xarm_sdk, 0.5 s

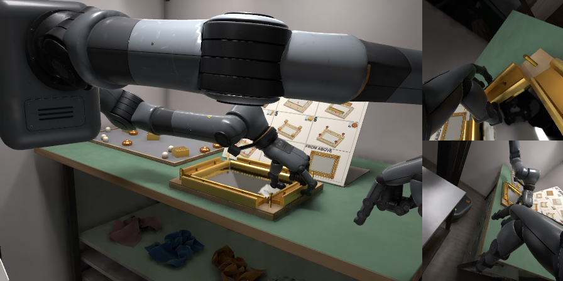R 456 -526 104, -1 1 -100, -10 100 1, 71, tips 17 -13 122, 29 105 124, 6 43 75, -13 40 67. L 575 -183 26, 31 7 -95, -44 89 -7, 24, tips 17 -18 108, 26 -74 109, 6 -45 63, -14 -43 56. Base. Camera -112 -860 393, 53 81 -25, 84 -55 1
right.set_servo_cartesian([456.0, -525.6, 103.6, 179.5, -0.8, -174.5])
right.set_gripper_position(625)
right.move_thumb(17.0, -12.8, 121.9)
right.move_index(29.0, 105.1, 123.8)
right.move_middle(5.6, 43.4, 75.1)
right.move_ring(-13.1, 39.9, 66.7)
left.set_servo_cartesian([575.3, -182.7, 26.4, -175.5, 17.8, -152.4])
left.set_gripper_position(215)
left.move_thumb(17.0, -18.5, 107.7)
left.move_index(26.4, -73.6, 109.0)
left.move_middle(5.6, -44.9, 63.5)
left.move_ring(-13.5, -42.7, 56.4)
base.move(0.0, 0.0, 0.0)

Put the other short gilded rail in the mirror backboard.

right.set_servo_cartesian([456.1, -525.6, 103.6, 179.5, -0.8, -174.5])
right.set_gripper_position(619)
right.move_thumb(17.1, -12.5, 122.1)
right.move_index(28.8, 104.8, 123.8)
right.move_middle(5.6, 43.4, 75.0)
right.move_ring(-13.1, 39.9, 66.6)
left.set_servo_cartesian([575.8, -182.4, 21.1, -175.8, 18.3, -152.5])
left.set_gripper_position(82)
left.move_thumb(17.9, -24.0, 106.5)
left.move_index(25.4, -68.7, 107.5)
left.move_middle(5.6, -45.0, 63.4)
left.move_ring(-13.4, -42.4, 56.6)
